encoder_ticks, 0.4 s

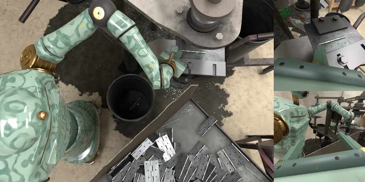R joints 22 50 34 123 -65 109 -93, 348 -275 1036, -10 99 -6, 95 11 29, 110. L joints 137 25 -126 91 101 -110 -31, 685 286 937, 48 66 -57, 78 -62 -6, 0. Torso joints 151. Camera 505 -49 1743, -1 22 -98, 100 -3 -1
2298,2615,2437,3452,1303,3287,995,110,3606,2328,610,3086,3202,794,1694,0,151

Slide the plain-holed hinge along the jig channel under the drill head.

2300,2616,2436,3452,1304,3285,996,110,3609,2335,606,3099,3209,793,1699,4,151
